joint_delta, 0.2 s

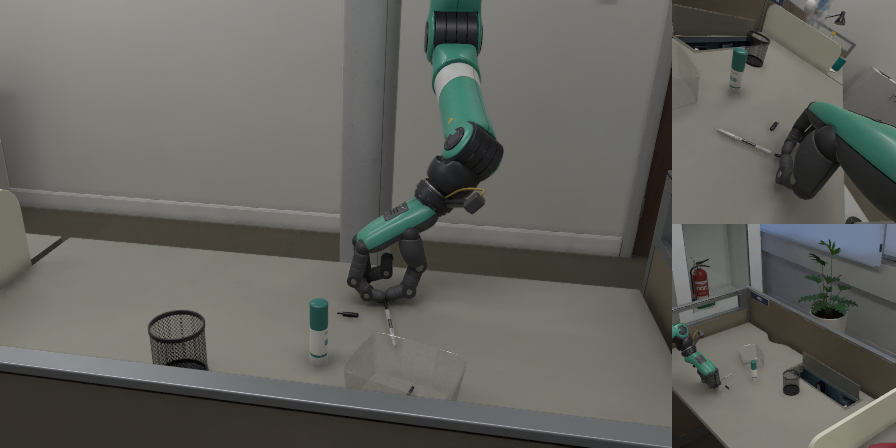R joints 47 -8 85 -38 -74 100, 246 -363 4, 7 -7 -100, -72 -70 0, 0, tips 24 47 133, 28 66 136, 9 56 80. Camera 831 -1053 525, -65 65 -40, 70 71 1

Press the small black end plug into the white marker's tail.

R503501490502513503501t501503499i500496497m500500500
